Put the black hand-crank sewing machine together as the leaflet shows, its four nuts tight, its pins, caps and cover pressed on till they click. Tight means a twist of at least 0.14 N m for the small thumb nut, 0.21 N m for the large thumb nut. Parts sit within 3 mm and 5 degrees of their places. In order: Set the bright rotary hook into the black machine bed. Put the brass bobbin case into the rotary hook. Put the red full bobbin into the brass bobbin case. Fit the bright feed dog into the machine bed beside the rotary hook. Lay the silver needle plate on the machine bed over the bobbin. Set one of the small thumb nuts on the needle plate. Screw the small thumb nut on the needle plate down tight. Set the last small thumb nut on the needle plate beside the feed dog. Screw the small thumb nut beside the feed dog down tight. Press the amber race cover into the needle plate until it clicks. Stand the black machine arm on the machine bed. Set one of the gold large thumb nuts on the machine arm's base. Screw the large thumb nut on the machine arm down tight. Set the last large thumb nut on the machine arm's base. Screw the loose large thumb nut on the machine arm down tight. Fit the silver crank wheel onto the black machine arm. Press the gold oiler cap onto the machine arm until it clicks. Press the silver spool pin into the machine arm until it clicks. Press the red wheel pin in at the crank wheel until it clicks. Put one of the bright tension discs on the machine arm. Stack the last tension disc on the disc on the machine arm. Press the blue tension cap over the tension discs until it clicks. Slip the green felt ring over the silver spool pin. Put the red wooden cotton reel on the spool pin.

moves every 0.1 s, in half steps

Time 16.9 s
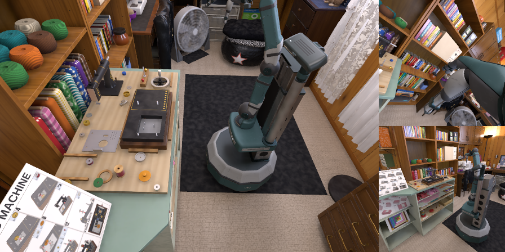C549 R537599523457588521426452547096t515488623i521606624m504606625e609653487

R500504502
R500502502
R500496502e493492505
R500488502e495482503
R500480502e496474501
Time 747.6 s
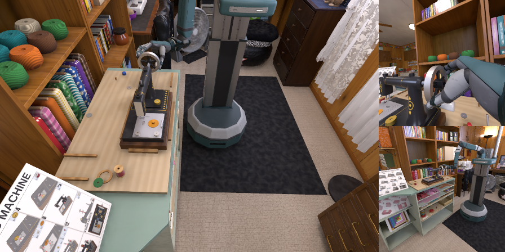C549 R458633469467542415417445505092t514495625i520603625m504602625e513544527

R504498500500500502500
R502498500500500502500
R502498500500500504500
R502500500
hold
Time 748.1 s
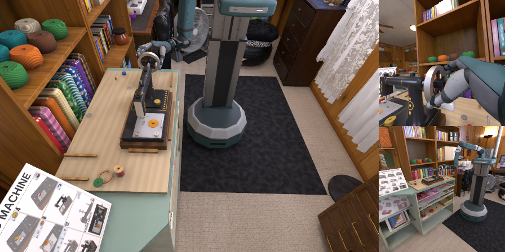C549 R459633469467542416418443504092t514495625i520603625m504602625e513545526

R502500498500500502500
hold
R502498498500500502500
R502498498500500502500
hold
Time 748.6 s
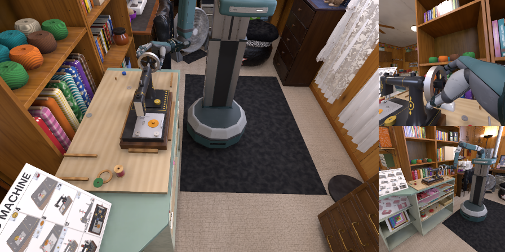C549 R459633468466542416419442504092t513495624i520603625m504602625e513545526

R502500500500500502500
R502500500500500504500t504545499i501479504m500478501
hold
hold
R502500500500500502500
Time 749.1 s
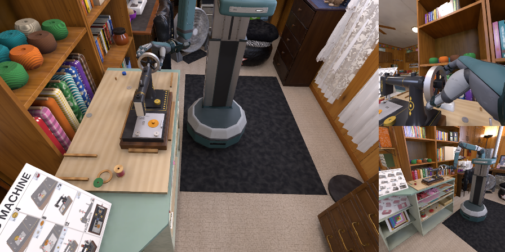C549 R458633468466541416420441504093t514495624i520603625m504602626e513546526

hold
R504498500500500502500
R504498498500500502500
hold
R502500500498500502500
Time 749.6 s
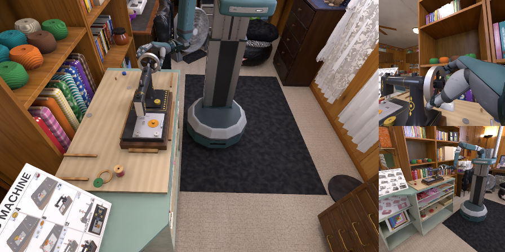C549 R459633467465541416421439503092t514495625i520603625m504601626e513546526

R502500500498500504500
hold
R502498498500500502500
R502498498500500502500
Rt505545499i500480504m499479500
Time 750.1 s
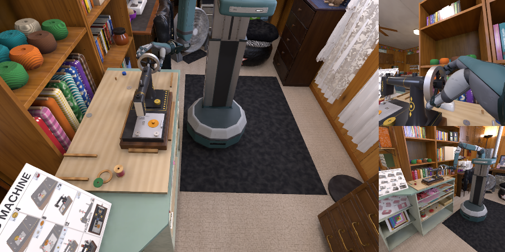C549 R458633467465540415422438504092t514495625i521603625m504601626e513547525

R502500500500500504500
R502500498
R504500498500500504500
R498496500500500500500t501543497i500475503m501497499
R496494496500500500500t500540496i502479502
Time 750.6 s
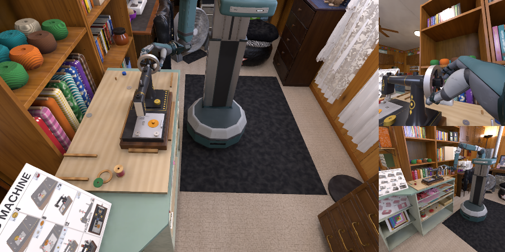C549 R459634467464539415423436504073t518501626i518596627m503581626e513549525

hold
hold
R496492494
hold
hold
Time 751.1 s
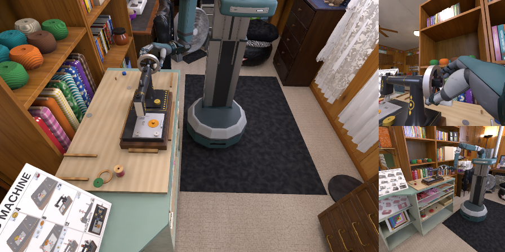C549 R459634467463539415423436504075t519500626i519595627m504585626e512549525

hold
R500492492
hold
hold
R498500504500500500500
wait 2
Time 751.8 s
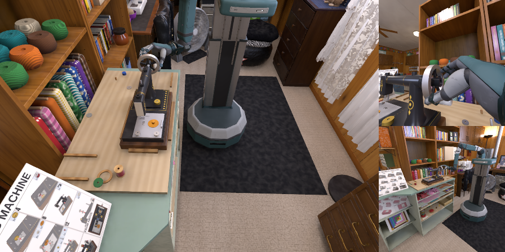C549 R459635468463538415423436505075t520501626i521596627m504585626e512549525

hold
R498498500t498535498i499483502
Rt499515501i500493501
Rt500499500i500501500m500501500
Rt500497500i500503499m500503500
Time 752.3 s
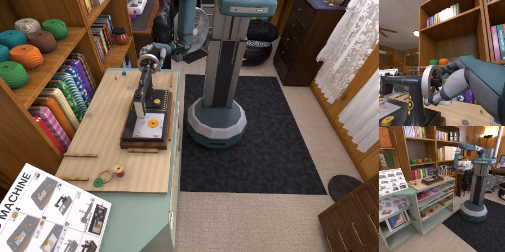C549 R459635468463538415423436505076t521499626i521595627m504585626e512549525

Rt499497500i500506499m500505500
Rt497490497i500512495m500520500
R506502498t495488495i500510496m500520499
Rt494487494i500506498
Rt496497499
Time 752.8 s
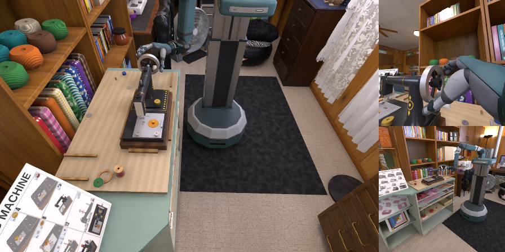C549 R459634468463539415423436504096t516483620i521607623m504606625e512549525

Rt498502502
hold
hold
R500500502
hold
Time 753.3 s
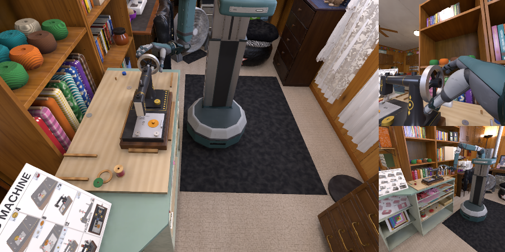C549 R458634468463539415423436504096t515487623i521606624m504607625e512549525

hold
hold
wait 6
R502498490500498502500
R501494482500498506500
R501494482500498506500
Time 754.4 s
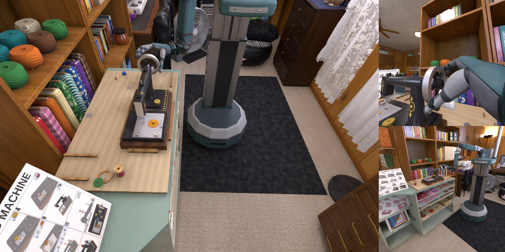C549 R458633465463538415425434503096t515487623i521606624m504607625e513549525

R501496486500498506500
R502498488500498506500
R502500490
hold
R502502498500500502500
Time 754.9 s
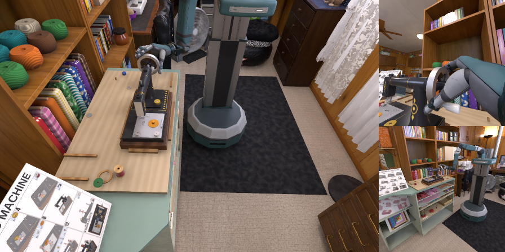C549 R458633463463537415427432502096t515487623i521606624m504607625e513550524

hold
hold
Rt500505502i500496502m500496501
hold
Rt500501500
Ri500501500m500495500
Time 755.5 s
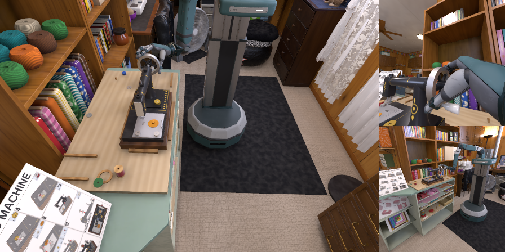C549 R458633463463537415427431502096t515488623i521604625m504603626e513550523

hold
Rt501499500m500496500
Rt500505502i500499501m500501500
Rt500513503i500494502m500498500
Rt500520504i500489503m500496500
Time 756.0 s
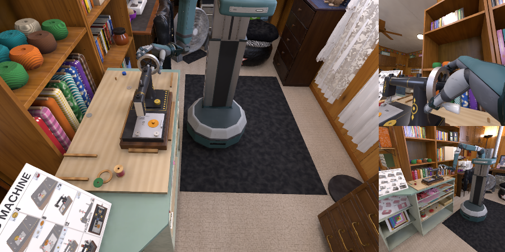C549 R458633463463537415427432502096t515490624i521605625m504601625e513550523

Rt501523504i499486504m500492501
R500500500
hold
hold
Rt500522503i499489503m501494500
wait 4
R500502500
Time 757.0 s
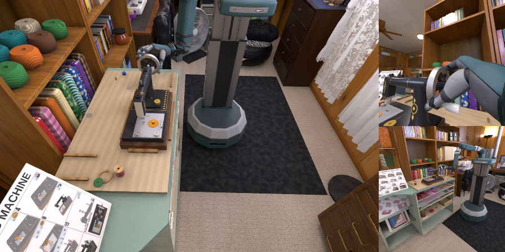C549 R458633463463537415427432502093t515493624i521602625m504600626e513550523

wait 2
R500502496
R500502494500500502500
R500502490500500504500
R500502488500498506500
R500502488
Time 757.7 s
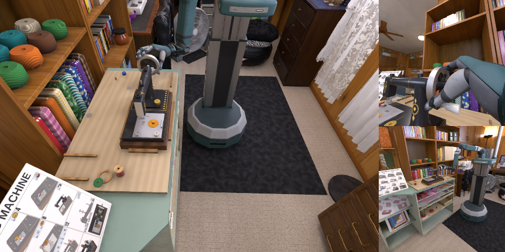C549 R458633461462536415429430502093t515492624i521602625m504600626e514552523

R500502490500498504500
R500502490
R500502488500498504500
R500502488500498504500
R500502488500498504500
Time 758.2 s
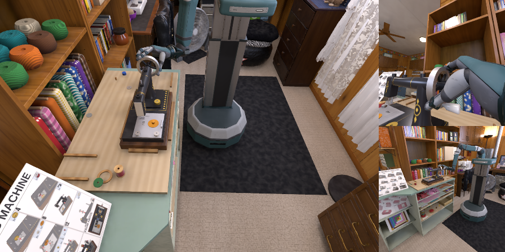C549 R458633459462535415431428501093t515492624i521602626m504600626e514553522

R500502490500498504500
R500502490
R500502490500498504500
R500502488
R500502488498498504500
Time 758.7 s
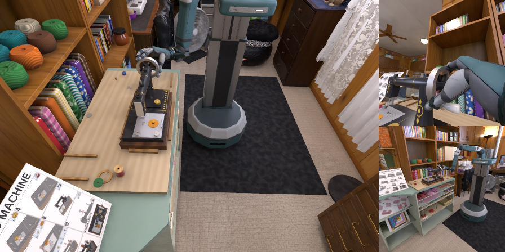C549 R458633456461534414433426501093t515492624i521602626m504600626e514555521

R500502490498500504500
R500502492500500504500
R500502494
hold
hold
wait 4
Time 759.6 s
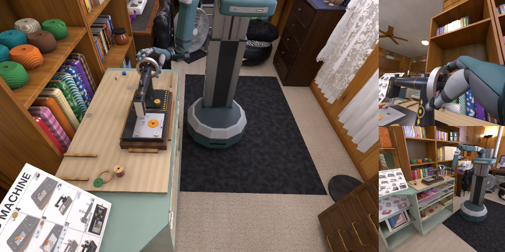C549 R458633455461533414435424501093t514492624i521602626m504600626e514556521

Rt502519503m501493500
R500502498
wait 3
Rt502512503i499493502m500495501
Rt500503500i500498500m500499500
Rt500499500i500501500m500502500
Rt500498500i500503499m500504500
Rt501496499i500507497m500508499
Rt502492496i500515492m500511497
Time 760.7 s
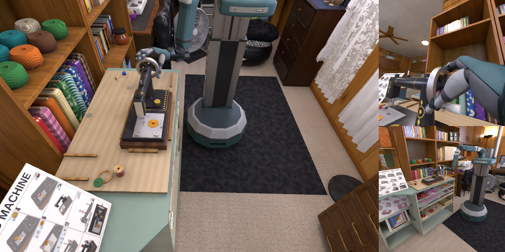C549 R458633455461533414435424501096t513487623i521605624m503604626e515556520

Rt502492495i500516490
Ri500513492
R502502502t501499499i500499500m501502499
Rt498502501i500494503
Rt500502501
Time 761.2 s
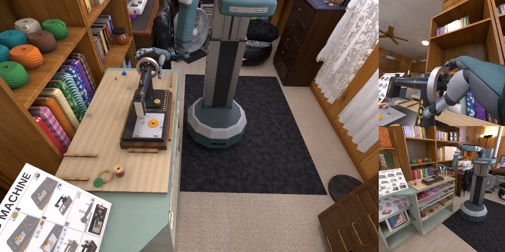C549 R458633455461533414435424501096t515481619i521615619m504612623e514556520

hold
hold
hold
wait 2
R502500504
R501500516500502500500
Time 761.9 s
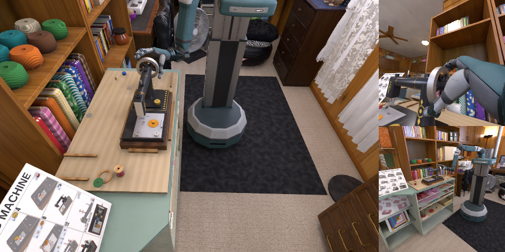C549 R458633456461533414435424501096t515482619i521612620m504613622e514556521

R501500530502504500500
R502502550502506500500
R501504568504510500500
R499506584508512498500
R498510594514514495500
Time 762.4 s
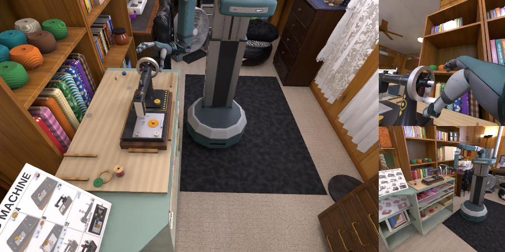C549 R458634470455536418434425502096t515482619i521612620m504613622e511552525

R496514600520516491500
R492516602524518489500
R490518602526518487500
R490520598528518487500
R488522599527518485500
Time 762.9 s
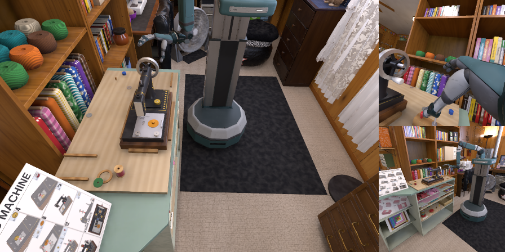C549 R456639499448559438427432497096t515482619i521612620m504613622e507542536

R488522599527518483500
R488520599527516481500
R486520599527516481500
R486520601525516481500
R486522601525516479500
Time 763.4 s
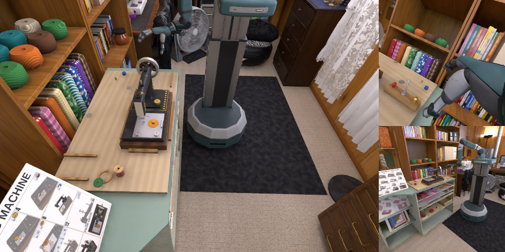C549 R452645525452579461416446495096t515482619i521612620m504613622e504533550

R486522603523516477500
R484522605523516477500
R484522607523516475500
R484522607521514475500
R484522607519514473500
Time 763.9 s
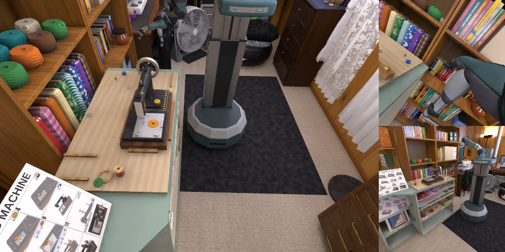C549 R448651552468593484406467498096t515482619i521612620m504613622e504526565

R484524607517514473500
R484522607515514473500
R486522605515512473500
R486520597513510473500
R487518585509508478500
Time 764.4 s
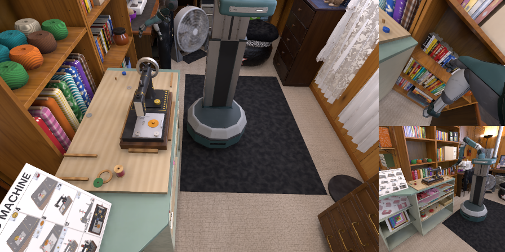C549 R445657578490599498401490506096t515482619i521612620m504613622e504524579

R491514568507506482500
R496512552505504486500
R499506530
hold
hold
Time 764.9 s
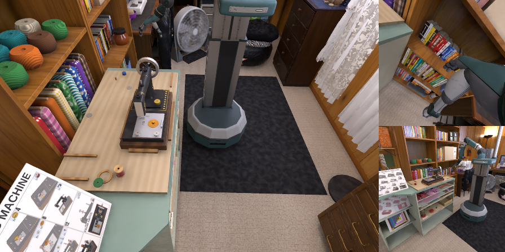C549 R444659587498600501400498508096t515482619i521612620m504613622e504525585

hold
hold
hold
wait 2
R502500500 B501500500
B507500500
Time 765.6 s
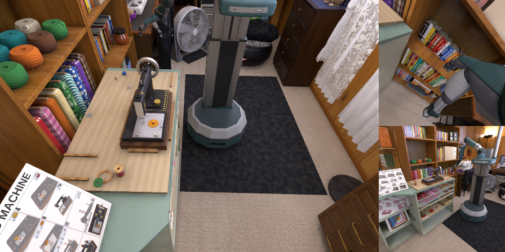C549 R444659587498600501400498508096t515482619i521612620m504613622e504525585

B518500500
R502502496 B531500501
B541500502
B551500503
B558500503
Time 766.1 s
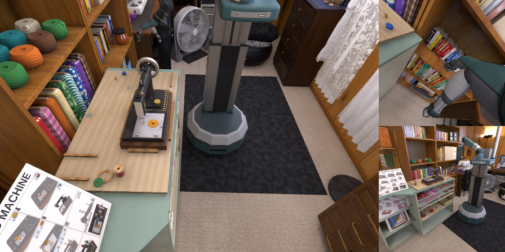C549 R443659567498600501400498508096t515482619i521612620m504613622e503525568

B564500503
B567500503
B569500503
B568500502
B565500502
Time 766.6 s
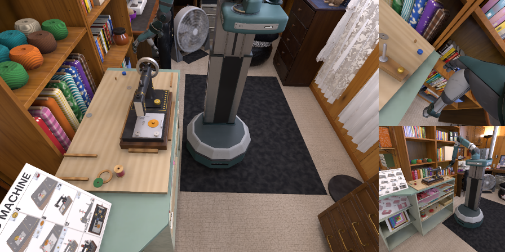C549 R442659530498600501400498507096t515482619i521612620m504613622e502525533

B560500502
B553500502
B544500501
B534500501
B523500501
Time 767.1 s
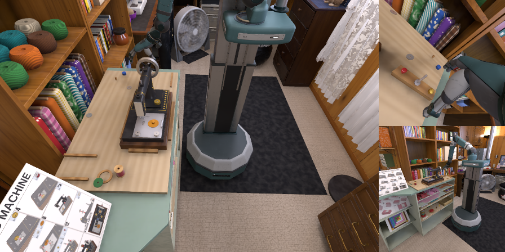C549 R442659506498600501400498507096t515482619i521612620m504613622e502525507

B511500501
hold
hold
hold
hold
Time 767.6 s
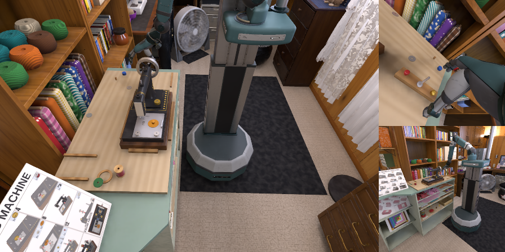C549 R442659505498600501400498506096t515482619i521612620m504613622e502525504

hold
hold
hold
Rm500499500
Rt500501501i499498501m499489501
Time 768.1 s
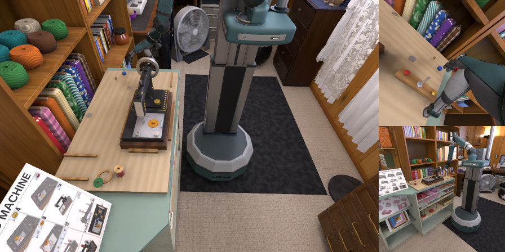C549 R442659505498600501400498507096t515482619i521612620m504613622e501525504

Rt500503502i497496502m500461494
Rt500505503i495495503m501437469
Rt500507503i495495502m502445453
Rt500504502
Rm501492479
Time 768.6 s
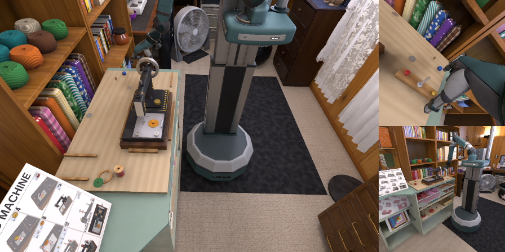C549 R442659505498600501400498507072t515488623i515606623m506545578e501525504

Rm501498493
hold
hold
R504512516500504500500t500515502i500484502
R507522528500506500500t500517502i500481502
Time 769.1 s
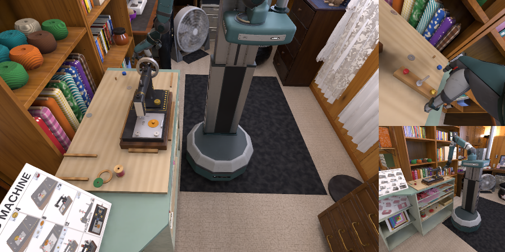C549 R442660507498600501400498508061t515494624i515598625m507544575e501525505

R507530526500506500500t500515501i500483501
R504528514t500511500i500487500
R504518506t500510499i500487500
Rt500513500i500487500
Rt500512500i500488500
